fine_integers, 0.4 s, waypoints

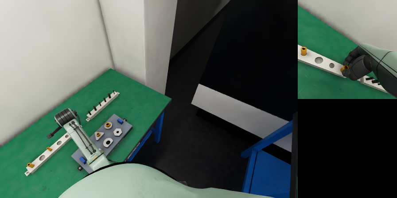R 660 238 54, 0 0 -100, 93 36 0, 14, tips 20 40 149, 31 73 150, 8 73 150, -13 48 76. Base. Camera 100 -31 819, 58 -26 -77, -41 -91 0
66021,23800,5440,-17761,-25910,74,1374,1995,4000,14851,3075,7303,14993,832,7265,15010,-1334,4824,7591,0,0,0

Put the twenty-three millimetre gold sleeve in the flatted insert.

64769,22442,9786,-17762,-25913,68,0,2146,5480,14372,2950,6568,14766,808,6521,14714,-1333,4928,7081,25,1,4
